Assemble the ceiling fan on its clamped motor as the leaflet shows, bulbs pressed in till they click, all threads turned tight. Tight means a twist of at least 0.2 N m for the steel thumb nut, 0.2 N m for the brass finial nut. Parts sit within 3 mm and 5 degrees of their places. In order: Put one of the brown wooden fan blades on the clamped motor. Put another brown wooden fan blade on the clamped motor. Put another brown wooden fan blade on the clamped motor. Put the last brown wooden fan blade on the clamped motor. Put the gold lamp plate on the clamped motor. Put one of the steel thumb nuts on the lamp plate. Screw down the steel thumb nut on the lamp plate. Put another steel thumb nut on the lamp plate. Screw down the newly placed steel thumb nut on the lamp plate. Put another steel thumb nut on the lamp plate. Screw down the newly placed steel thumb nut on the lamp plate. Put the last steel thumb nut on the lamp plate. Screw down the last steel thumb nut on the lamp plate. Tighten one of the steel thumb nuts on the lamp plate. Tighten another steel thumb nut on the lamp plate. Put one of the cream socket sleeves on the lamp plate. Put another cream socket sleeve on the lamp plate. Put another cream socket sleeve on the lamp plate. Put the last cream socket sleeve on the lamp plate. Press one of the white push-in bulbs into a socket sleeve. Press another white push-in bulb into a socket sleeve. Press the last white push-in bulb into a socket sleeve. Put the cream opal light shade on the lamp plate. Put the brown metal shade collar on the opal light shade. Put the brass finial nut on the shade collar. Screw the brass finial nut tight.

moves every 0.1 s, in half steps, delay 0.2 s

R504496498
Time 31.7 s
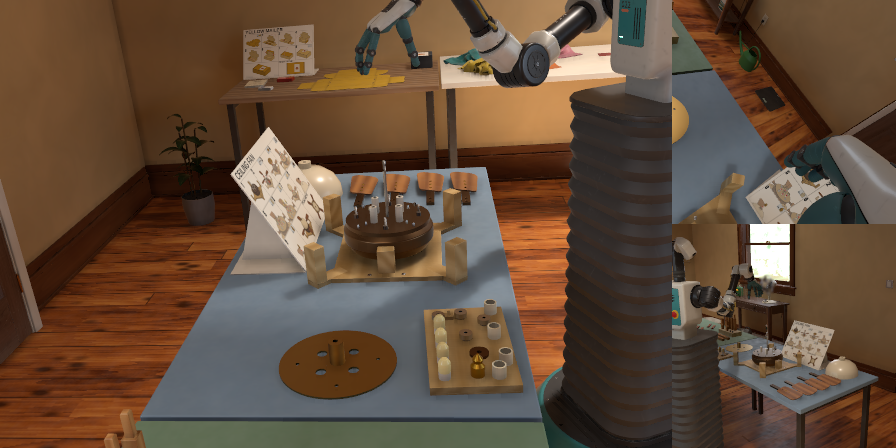C522 R524568634500600500405500469096t515488623i521606624m504606625r487607622l472604602e598578652

hold
Ri501500500r500489501l500498501
Ri502500500m501500500r500458494l502476507
Rm502500500r502436467l506446496
Rm502500500r503449447l507439468
Ri501500500r502476456l504462454
Rl502488463
Rl500500483
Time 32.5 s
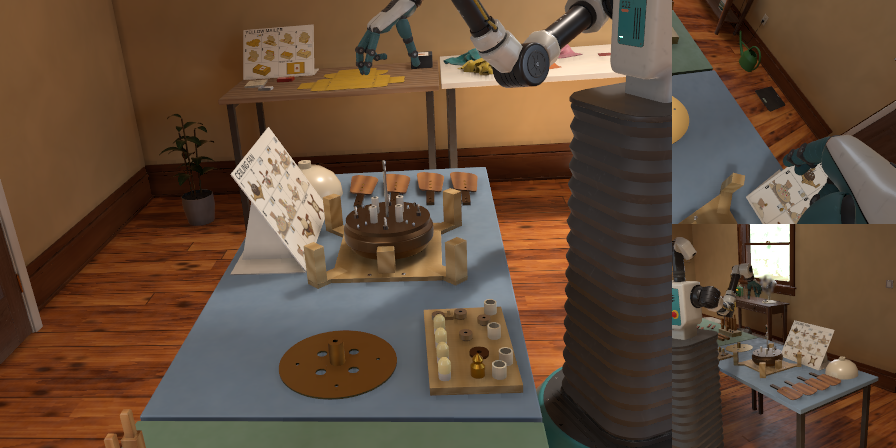C522 R524568634500600500405500469096t515488623i523606624m506606625r489543591l477550598e598578652

Rt500501500i500499500m500499500r500501495l501500494
R503508514t500505501i500495501m500495500
R502526538500504503500
R503548566500506503500t500504501m501500500
R504562586499508501500m500498500
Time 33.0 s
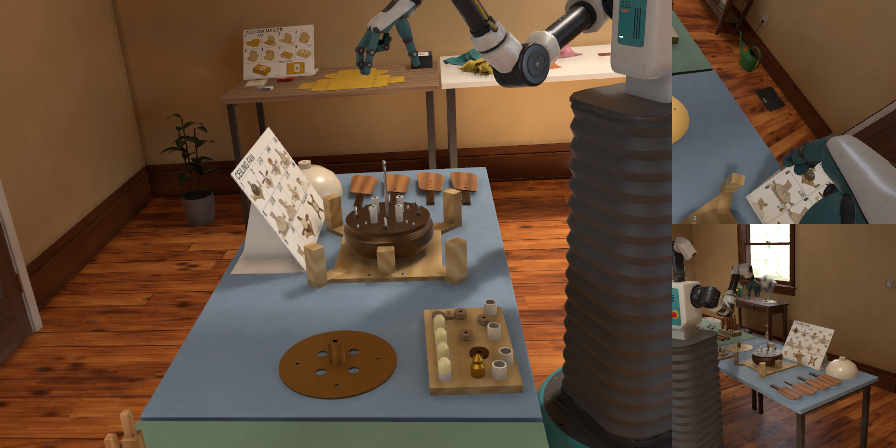C522 R524569635500600500405500469096t515489623i524603625m506605625r490540567l479539560e598579652

R504570600499508501500
R504574606500510503500
R504574606500510503500
R504574606500510503500
R504574606500510503500
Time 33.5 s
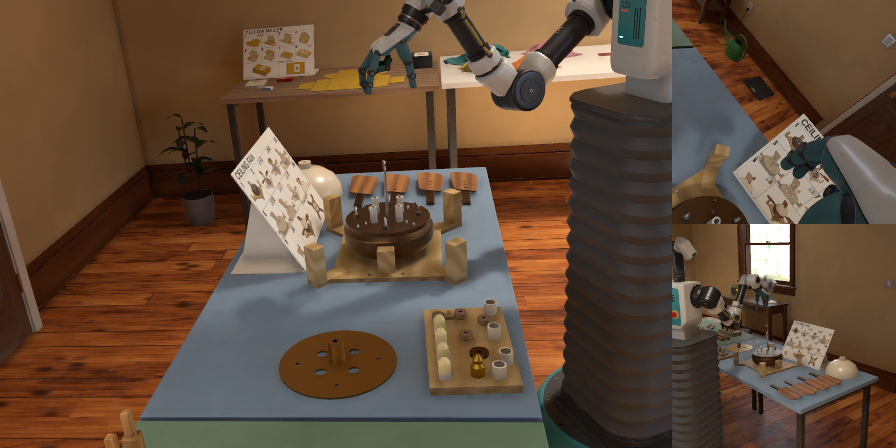C522 R524586658498600499403498476092t515493624i524601625m506601625r490540566l479539559e600597667

R506574605500510503500
R506574605500510503500
R504574606499510504500
R504574606499510504500
R504572606500508503500
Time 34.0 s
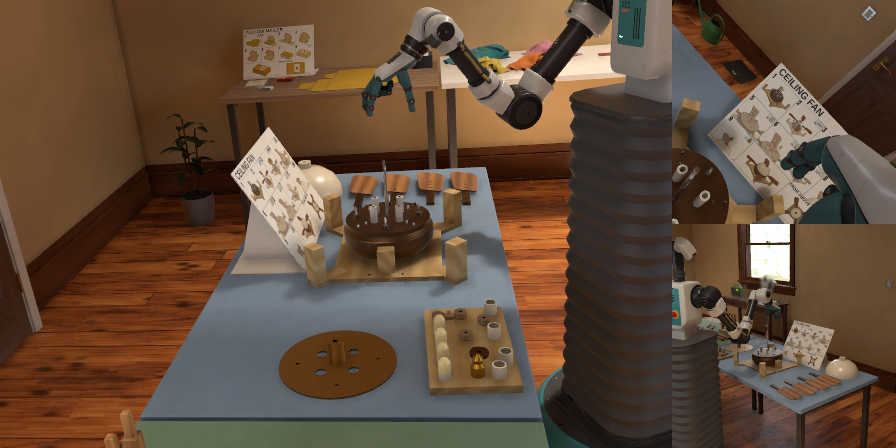C522 R525606686495600499401495484092t515493624i524601625m506601625r490540566l479539559e607613698

R504572609500508503500
R504572609500510503500
R504570606499510504500
R503568607499510504500
R504568609502510504500
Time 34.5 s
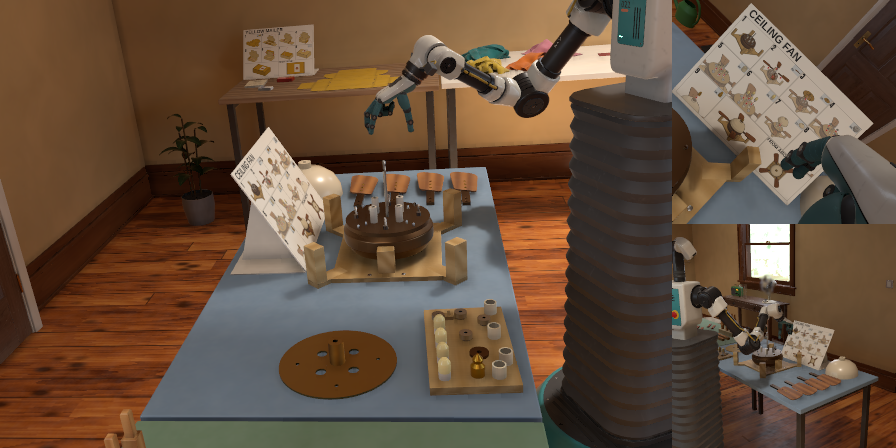C522 R525626715493600500401493493092t515493624i524601625m506601625r490540566l479539559e623614737

R504568609502510504500
R503568610502510504500
R501566612499510504500
R501568609500510506500
R501570606502510504500
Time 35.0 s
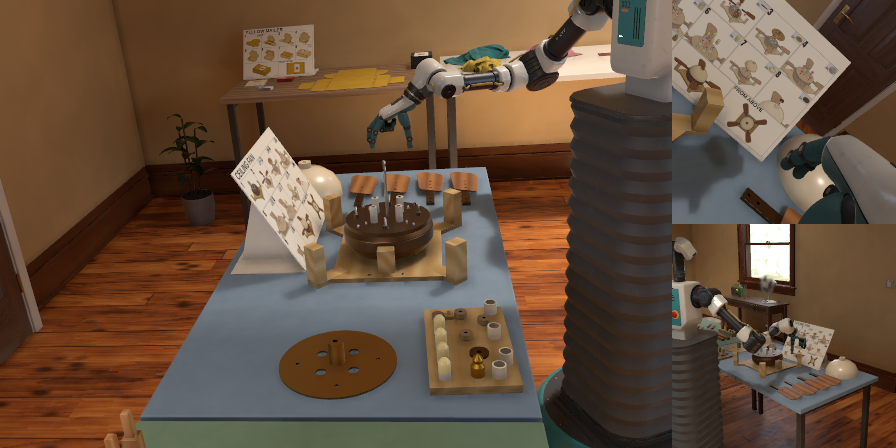C522 R526644743490599500401490501092t515493624i524601625m506601625r490540566l479539559e635602759

R502572596502510504500
R502570582500508503500
R503566558501506501500
R501558528
R502540507
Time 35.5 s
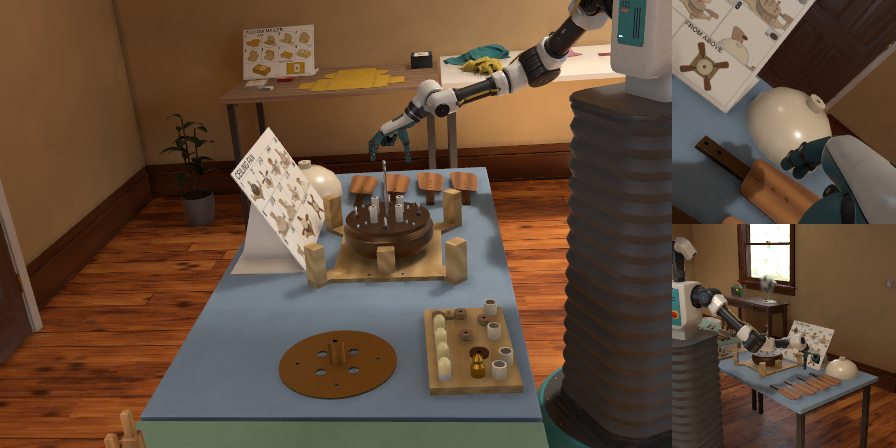C522 R526663770487599500401487509092t515493624i524601625m506601625r490540566l479539559e635601760

R501516499
hold
hold
hold
hold
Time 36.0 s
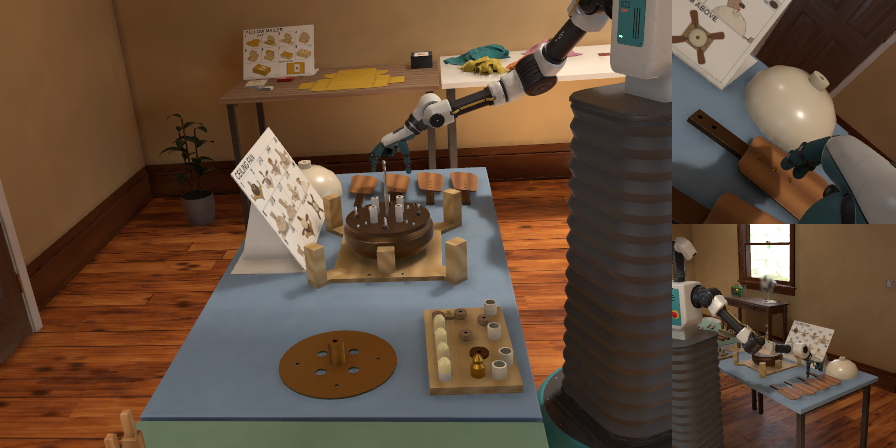C522 R526672774486599501402486511092t515493624i524601625m506601625r490540566l479539559e632605755

R501496496
R503494494
hold
R503494497
hold
hold
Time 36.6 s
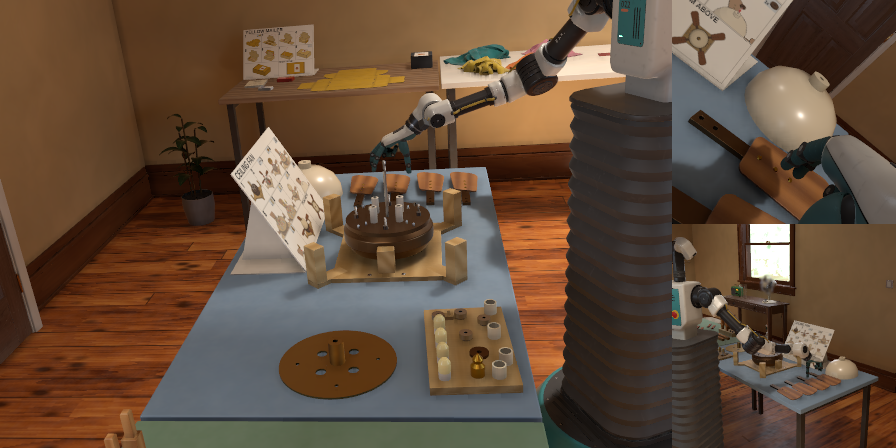C522 R526672774486599501402486511092t515493624i524601625m506601625r490540566l479539559e633605755

R503516500
R504536504
R506552506
R503552506
R501544501501500501500
R503530497
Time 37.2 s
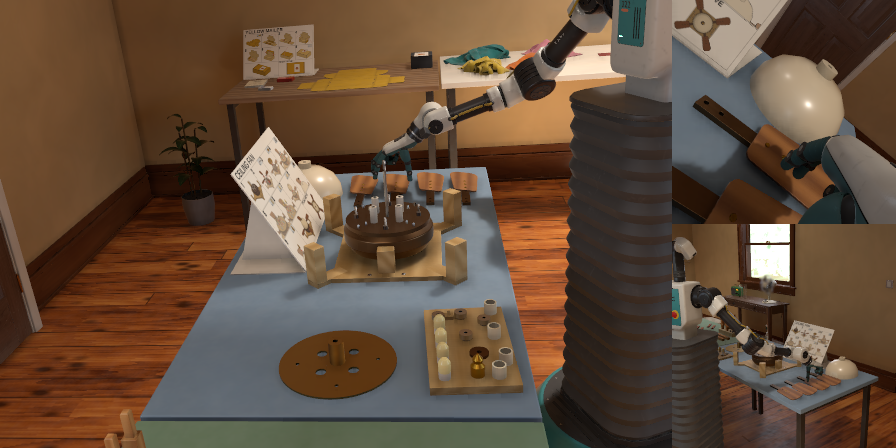C522 R527680775487599501401487511092t515493624i524601625m506601625r490540566l479539559e630607751

R503514497
R503502497
hold
hold
Rt500507500i500494500m500494500
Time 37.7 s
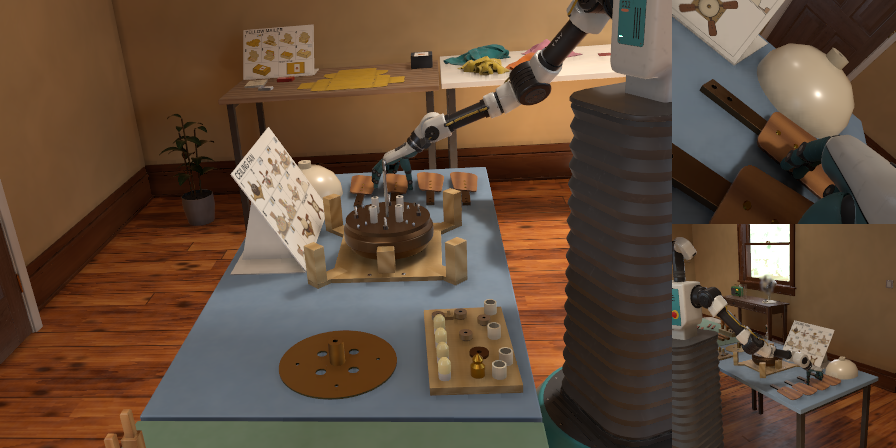C522 R527686776486599502402486510093t515493624i524601625m506601625r490540566l479539559e626609746

Rt500513500i500488500m500488500
Ri500488500m500488500
Rt500502501i500489500m500488500
Rt500502500i500499500m500497500
Rt500513500i500498500m500497499r500500499l500500499
Rt501525499i500496500m500495499r500500497l500500498
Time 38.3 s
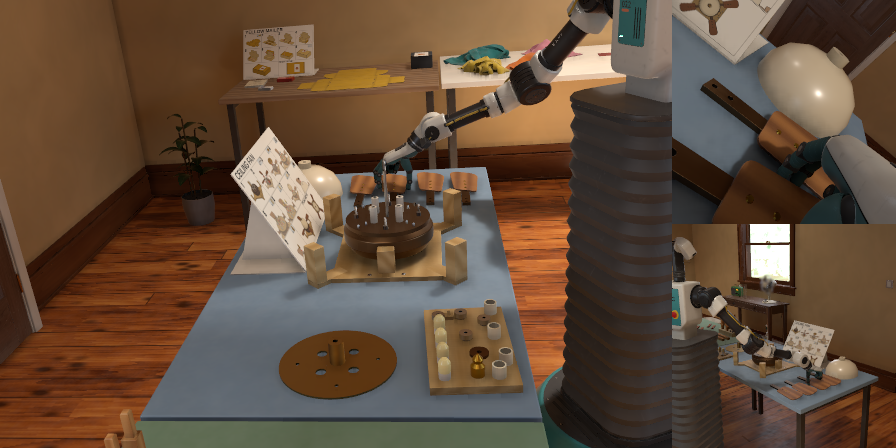C522 R527686776486599502401486510073t515500624i524588625m506589625r490540566l479539559e626609746

Rt502531499i499490500m500491499l501500497
R503496497t501527499i499489500m500488499r500500497
R500490497t501528498i499486499m500486498r500500497l501501497
R500482497m500485498r500500497
R500472497r500500497l500500498
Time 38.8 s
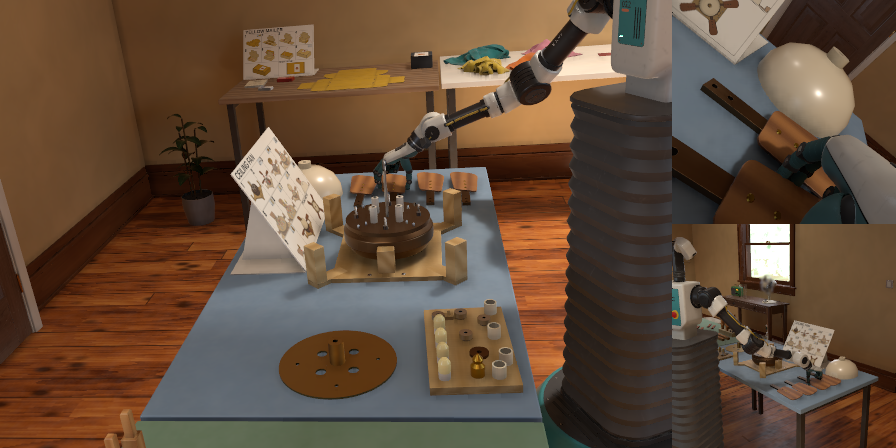C522 R527686776487599502401487510070t515504624i524588625m506590625r490540563l479539557e626609746

R504468498r500500497l500500498
R503474497
Rr500501497l500501498
hold
hold
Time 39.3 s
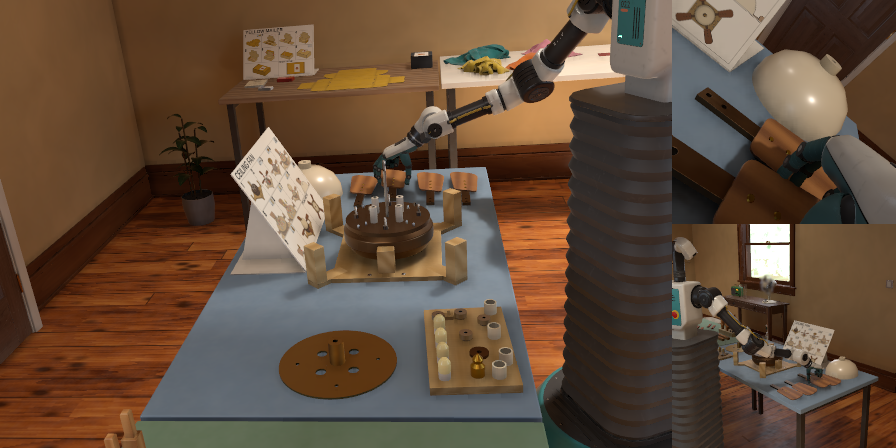C522 R527682776486599502402486511070t515503624i524587625m506589625r490540559l479540553e629608749

R507476481499508501500
R512458464499520501500t502527498r500501499l500501499
R518456449500528500500
R521464437500532500500
R516478451500524500500r499501499l500501500
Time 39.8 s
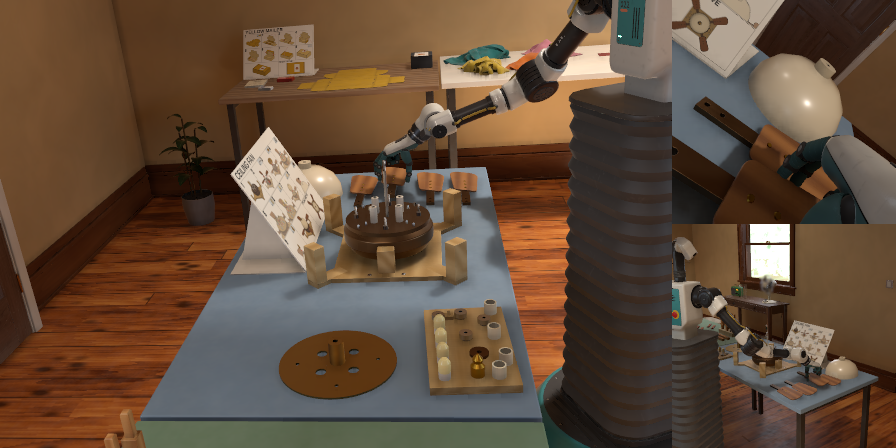C522 R528678773486599502402486517070t515503624i524587625m506589625r490541557l478541552e634609751

R505488477500512500500
R500496497
hold
hold
hold
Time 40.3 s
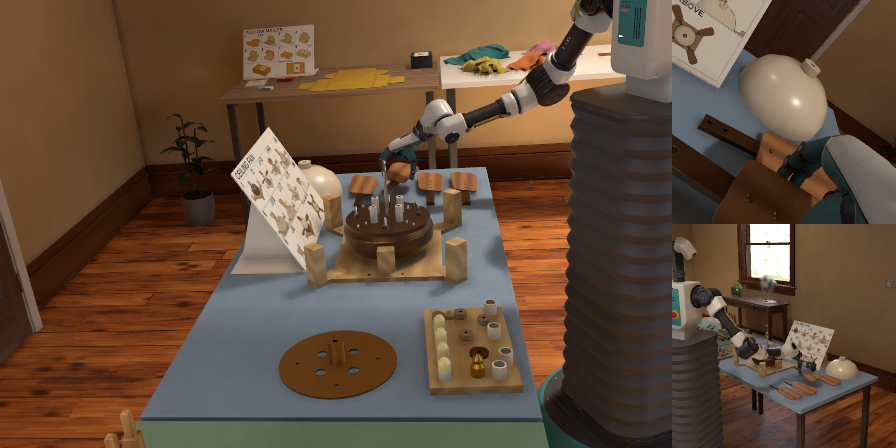C522 R531673764486599505407486533070t516503624i524587625m506589625r490542556l478542551e639612749

B498500503
B491498513
B480494530
B469491547
B460488559
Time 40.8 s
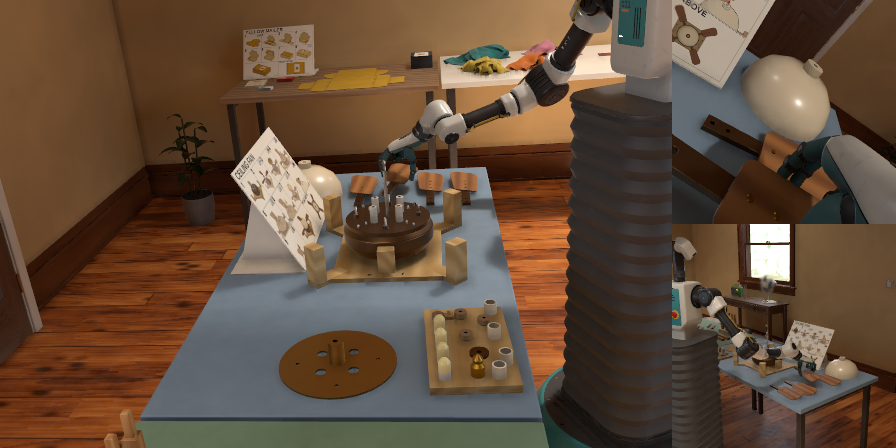C522 R530674762487599505406486531070t516503624i524587625m506589625r489542556l478542551e639612750

B455486567
B454485569
B457487565
B463489557
B472492543
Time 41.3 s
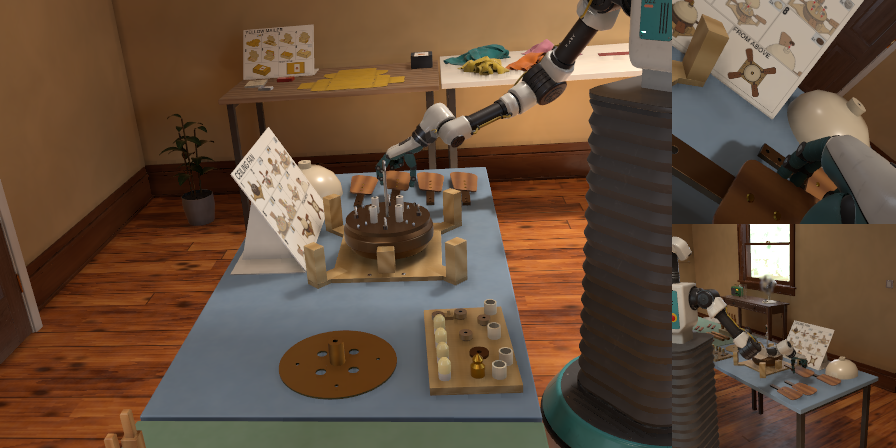C522 R529673744486599501402486511070t516503624i524587625m506589625r489542556l478542551e637612753

B484495525
hold
hold
hold
hold
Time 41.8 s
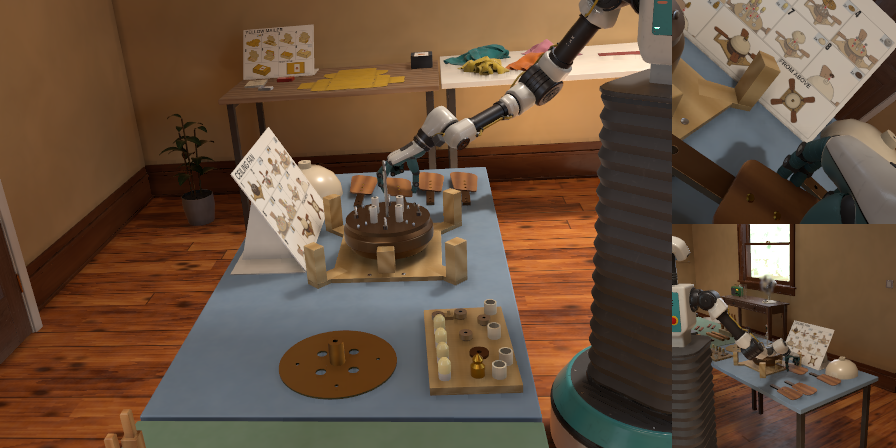C522 R529673731486599499401486498070t516503624i524587625m506589625r489542556l478542551e635612754

hold
hold
Rt500527498r500501500
hold
hold
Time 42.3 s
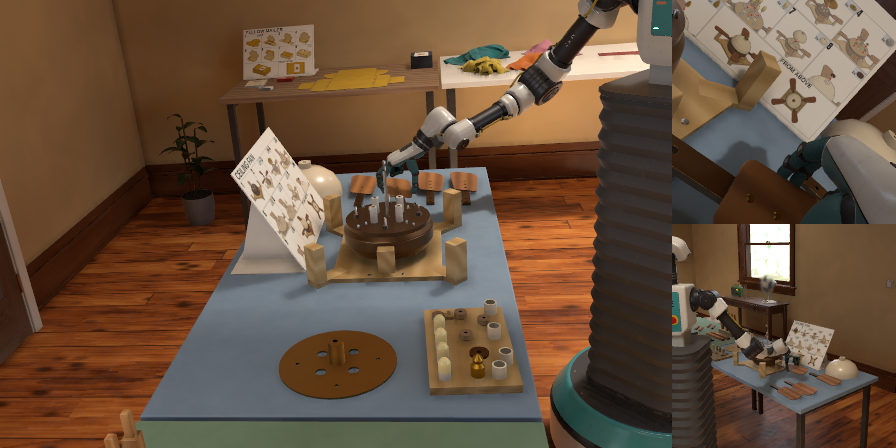C522 R529674731486599500401486498070t516503624i524587625m506589625r489542556l478542551e635612755

R510470487500508500500
R523444475499518499500
R540420464494532500500
R554414452492542500500
R565418435493554502500
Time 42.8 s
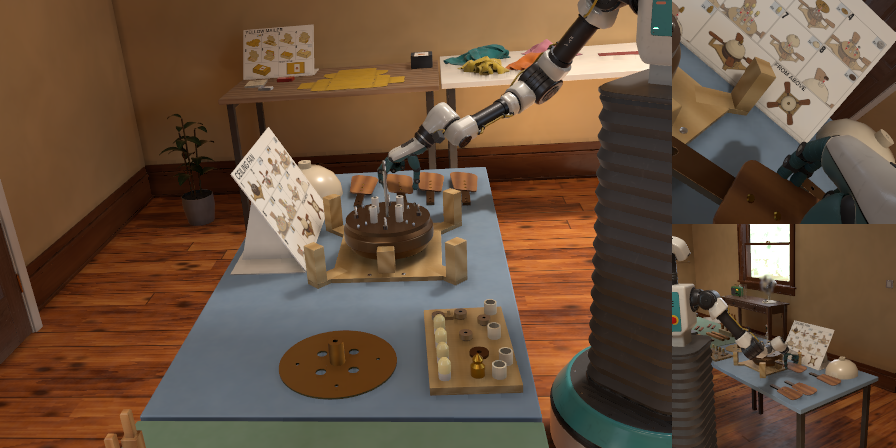C522 R530669729486599500401486504070t515503624i524587625m506589625r490543556l478542551e636611757

R570432420494560500500
R567444406500562500500
R560456399506560497500
R554466400507556493500
R544472410507550490500
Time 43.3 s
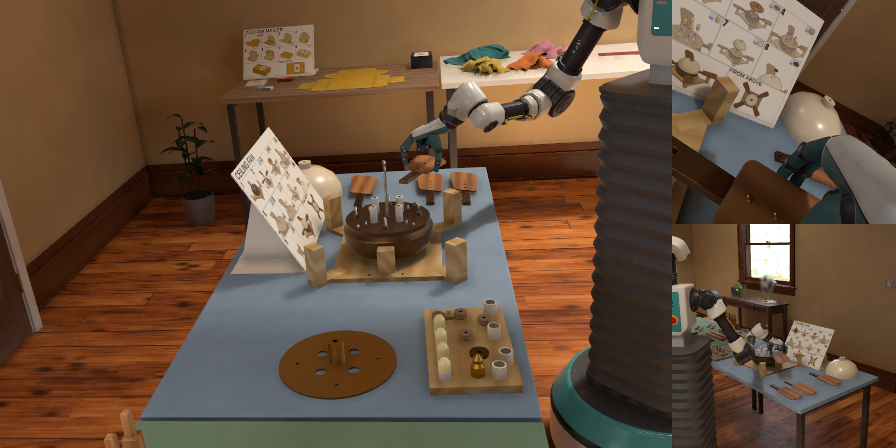C522 R546650712484599501414485549070t515503624i524587625m506589625r490543556l478542551e642621742

R534486433505536491500
R523502456504524493500
R512508481
R506500494
R504496498500500500500
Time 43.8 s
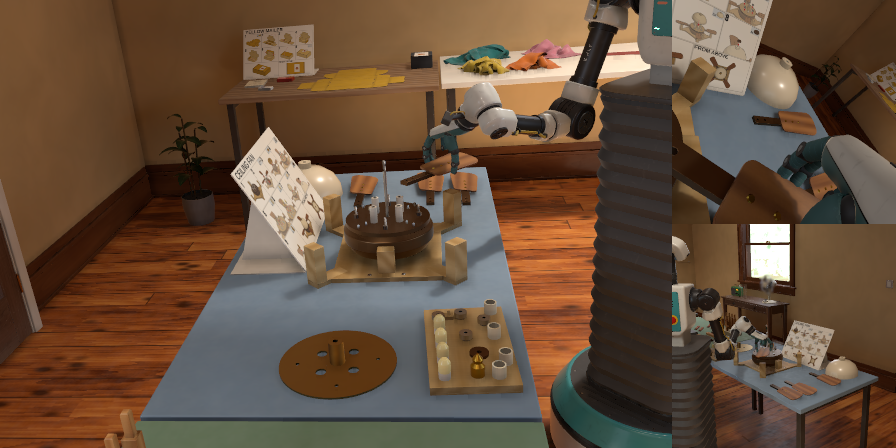C522 R556646693492599511438487577070t515503624i524587625m506589625r490543556l478542551e643626705

hold
R503498497
R501516499500502500500
R503536500t502527498m499486498
R504544498
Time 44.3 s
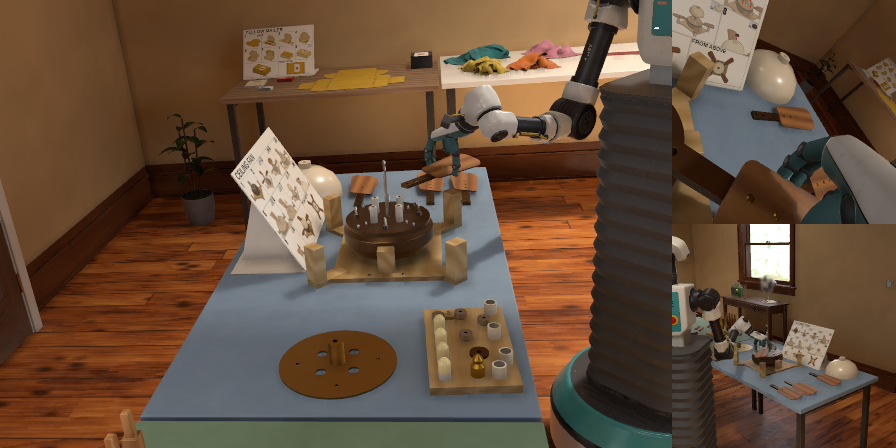C522 R557647692493599511439487578070t515503624i524587625m506589625r490543556l478542551e643625704

R504538498
R503524500
hold
hold
hold
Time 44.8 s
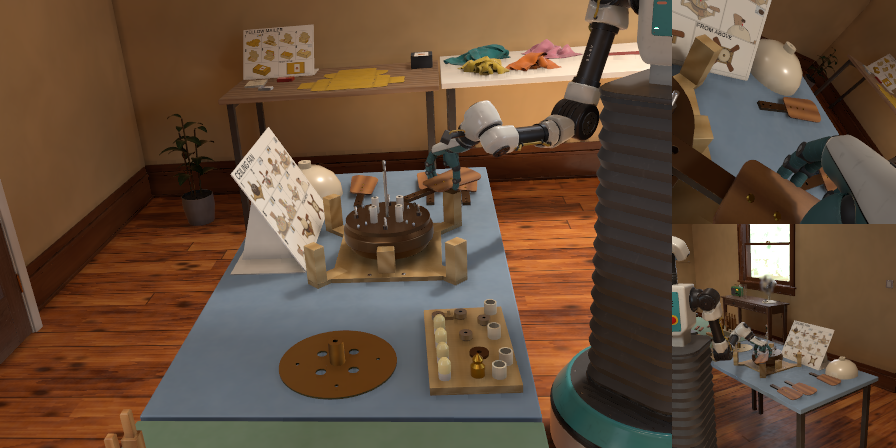C522 R557657692494599512439487579070t515503624i524587625m506589625r490543556l478542551e645626704

hold
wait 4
R501496501500498500500
R501498501
R503504500
R503506500
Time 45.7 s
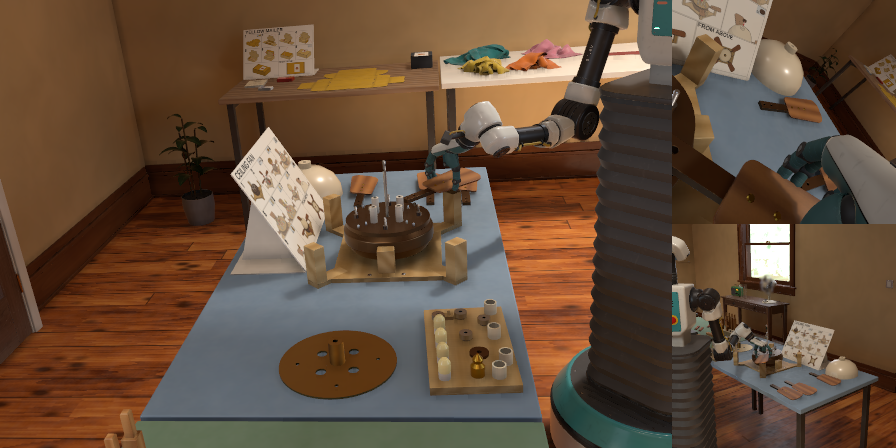C522 R556657692493599511439487578070t515503624i524587625m506589625r490543556l478542551e645626705

R501506499
R501506499
R503506497
R503508500
R503506500
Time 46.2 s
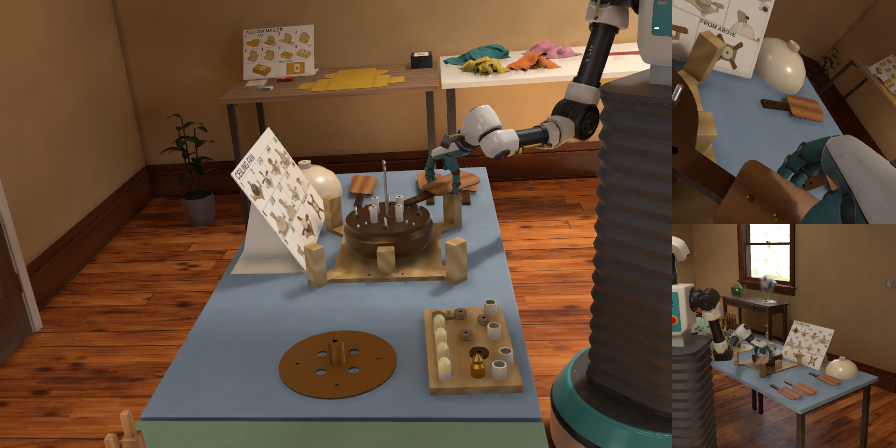C522 R556659692493599511439487578070t515503624i524587625m506589625r490543556l478542551e645626705

R503504500
hold
hold
hold
R503498500t500515500i500492500m500492499
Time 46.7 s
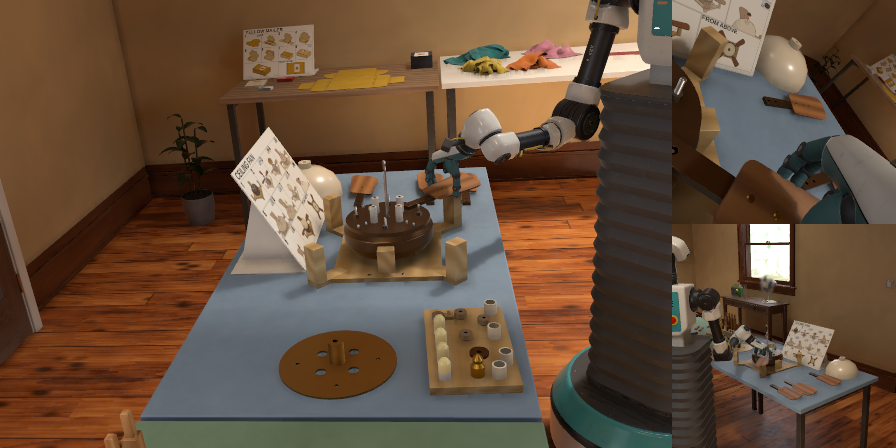C522 R557661692493599511439487578070t515503624i524587625m506589625r490543556l478542551e646627705

Rt500501500i500499500m500499500
Rt500498500i500502500m500502500
Rt500497500i500504500m500504500
Rt500492500i500511500m500509500r500499502l500499501
Rt500490500i500511500m500510500r500498503l501498503
R501496499t500494500r501497505l501498506
Rt500499500r500499506l500499503
R501484499l500500502
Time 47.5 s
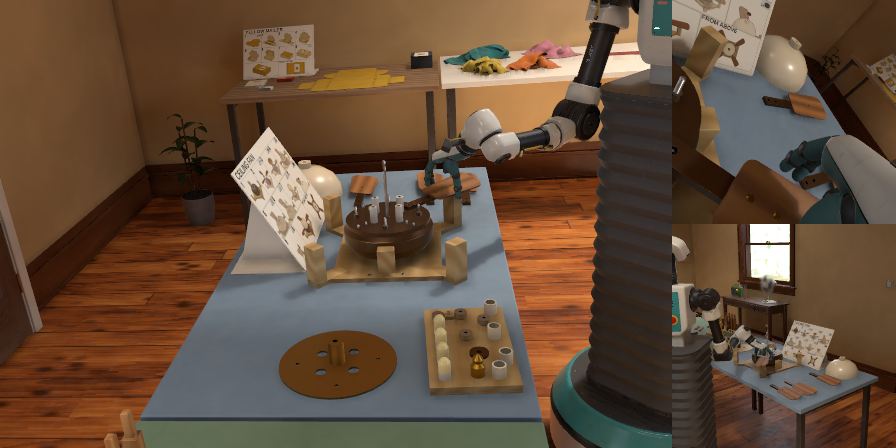C522 R557661692493599511439487578092t515492624i524599625m506599625r490542559l478541553e646627705

R501456499499498501500r500500504l500500502
R500444503497488500500
R497460511496466496500
R493482521494448492500r500500501l500500501
R491490524491438489500l500500501
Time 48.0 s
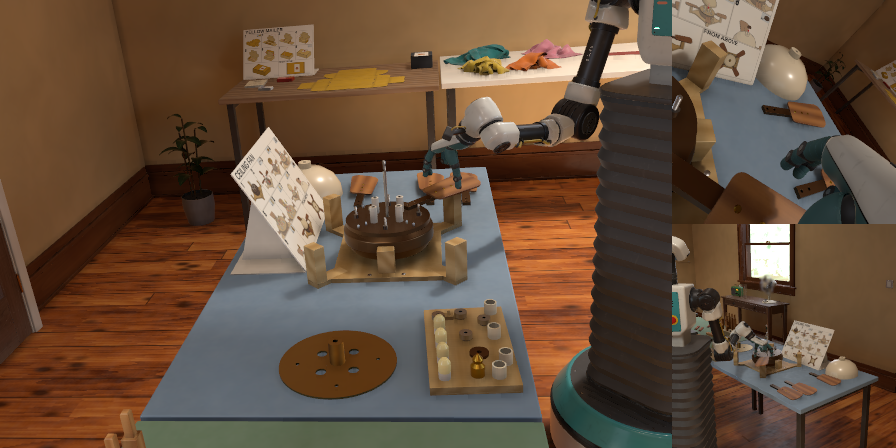C522 R556654693493599509434488574093t515493624i524600625m506601625r490540565l478540558e645627706

R491492524491436489500
R492494523493436487500
R492494523495438487500
R492494523495438487500l501499501
R494496524497436486500
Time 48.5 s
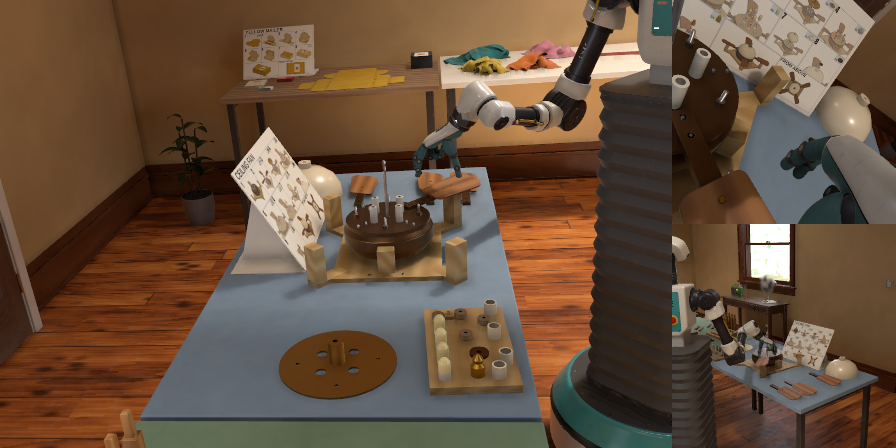C522 R554653699501600501404501529093t515493624i524600625m506601625r490540566l478540559e644625729

R494496527498436484500
R494496530500438486500
R495496531500438486500
R498498534502438486500
R497498538502438486500
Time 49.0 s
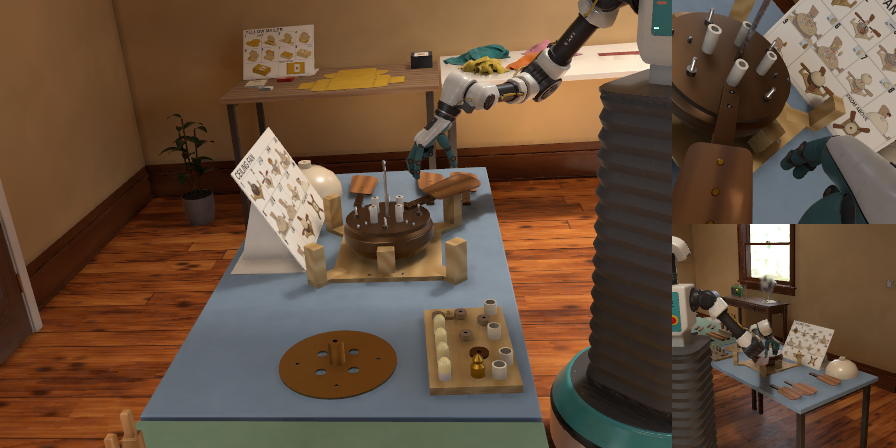C522 R553652706512599504405513472093t515493624i524600625m506601625r490540566l479539559e635610757

R500500541504438487500
R504500545505438489500
R510504551505436489500
R514504555507436490500
R518506556505436491500
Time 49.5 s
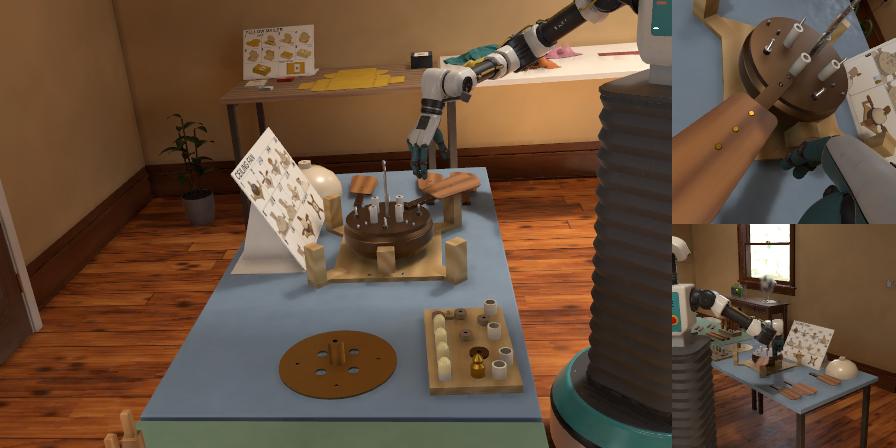C522 R553653717518597517437525427093t515493624i524600625m506601625r490540566l479539559e626591770

R524508556504436496500
R527510556503434497500
R530512556500434497500
R533512556499434499500
R534512554497434500500
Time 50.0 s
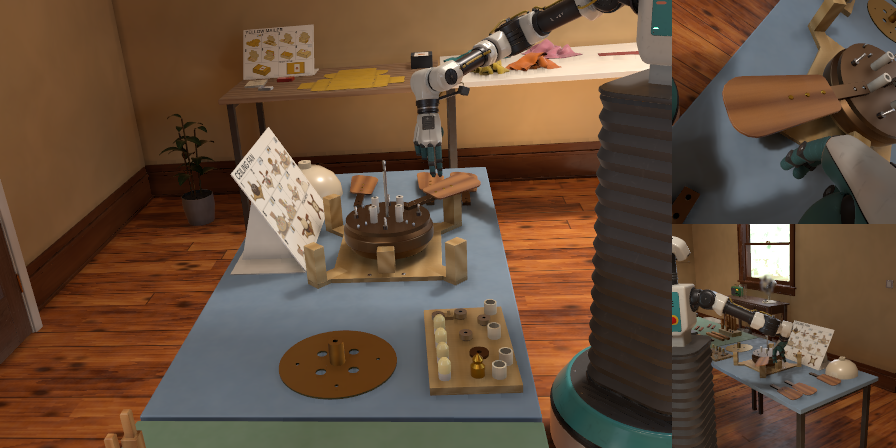C522 R558656732509595530489530405093t515493624i524600625m506601625r490540566l479539559e623580775

R534512551494436500500
R535514550493436499500
R534514549493436499500
R534514549491434497500
R535514550493434496500
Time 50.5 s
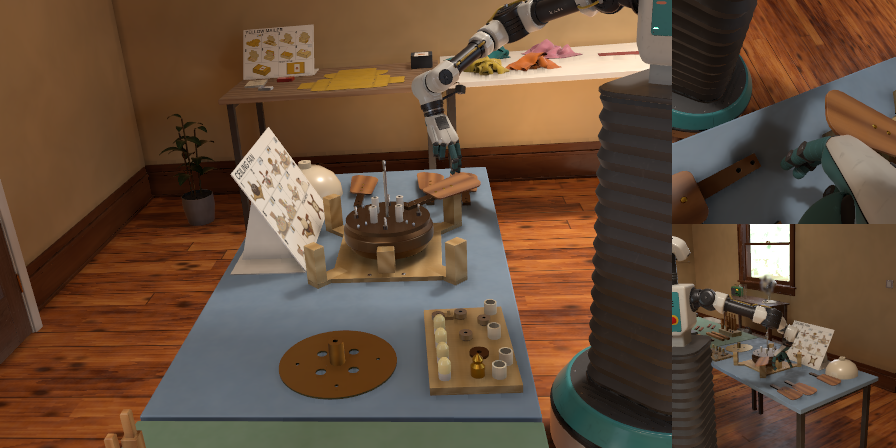C522 R566660746493596526543526413093t515493624i524600625m506601625r490540566l479539559e622571778

R537514549491436495500
R535514547493436493500
R534516546493436493500
R531514540493440493500
R529514536494446492500
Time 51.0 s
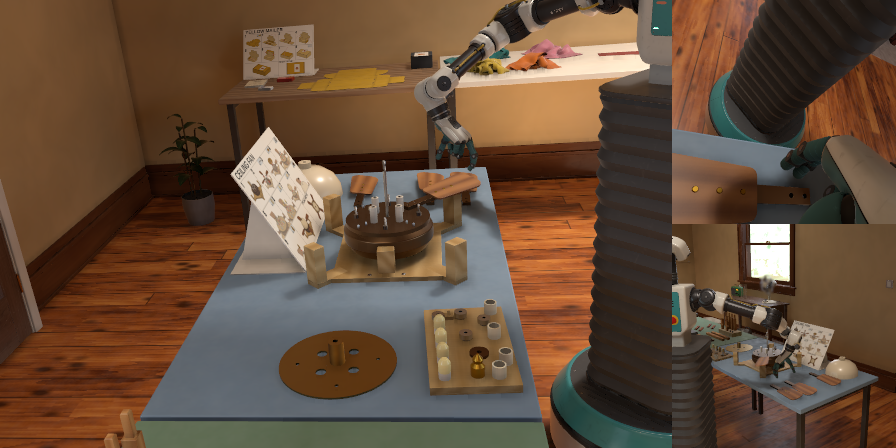C522 R574665758486598511585518450093t515493624i524600625m506601625r490540566l479539559e623571779

R523516531497456494500
R516522521498470496500
R510518510500482497500
R506510500
hold
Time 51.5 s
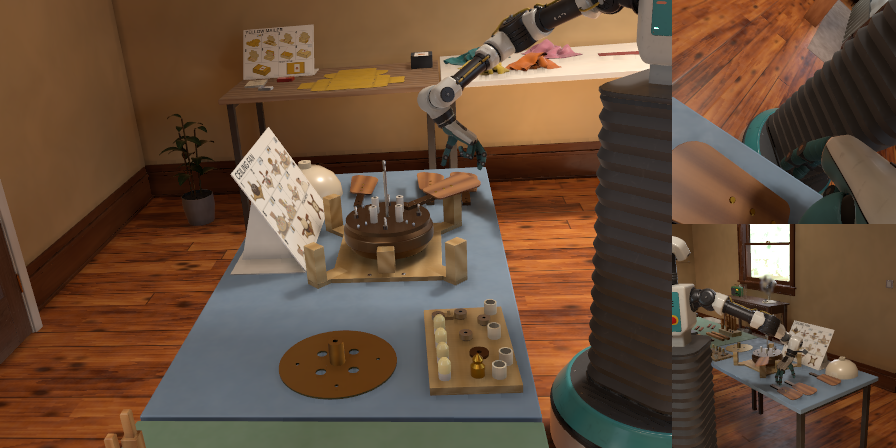C522 R580671766488599501598512486093t515493624i524600625m506601625r490540566l479539559e627578779

R501496499
hold
R501506499
R501526499
R503544500500498500500
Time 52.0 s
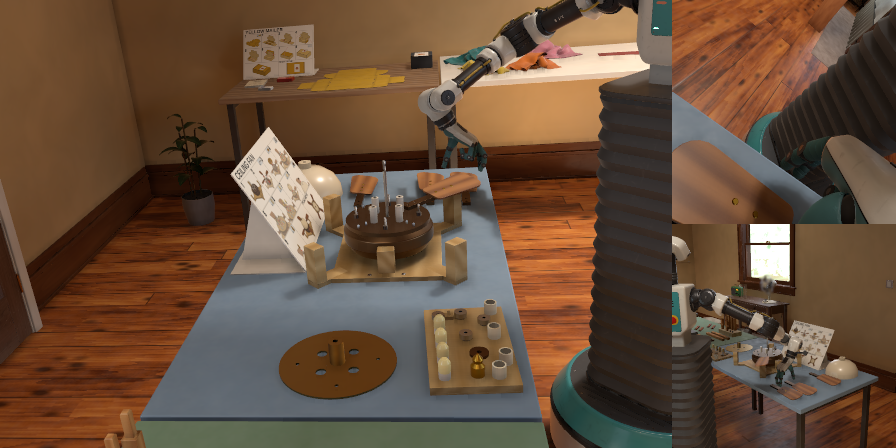C522 R580672767489599501599511488093t515493624i524600625m506601625r490540566l479539559e628581778

R503552500
R501550499
R501540496
R503526497
hold
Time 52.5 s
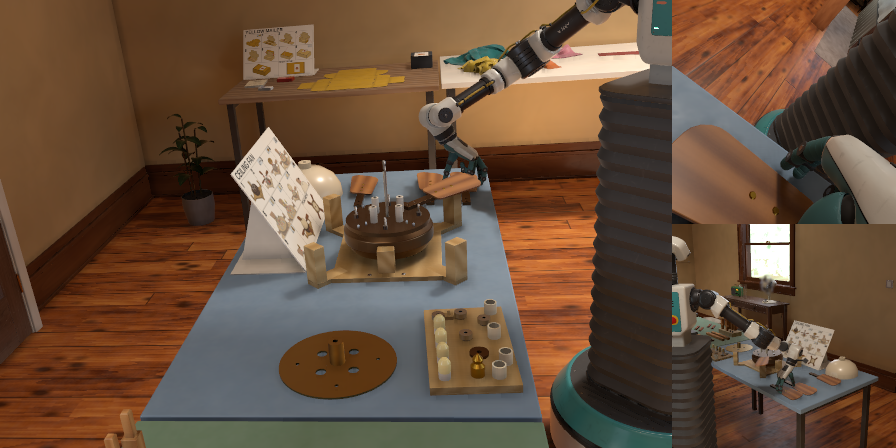C522 R580684767489599501599511488093t515493624i524600625m506601625r490540566l479539559e630596770

R501502499
Rm501499501
hold
Rt500511500i500489500m501488501
Rt500512500i500487500m501487500
Rt500511500i500488500
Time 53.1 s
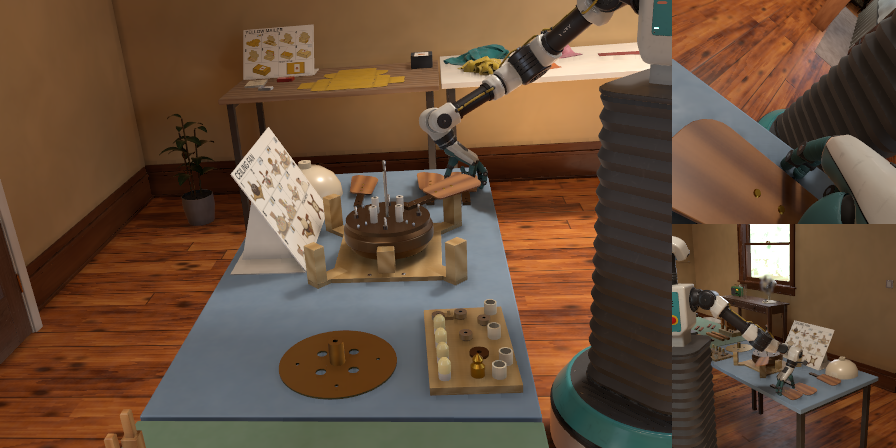C522 R580686767490599501599510489093t515493624i524600625m506601625r490540566l479539559e630599766

Rt500506500i500505500m500488500
Rt500504500i500497500m500499500
Rt500514500i499492500m500496500r500500498l500500498
Rt500523499i499486500m500492499r500500497
Rt501527498i499485500m499489499l501500497
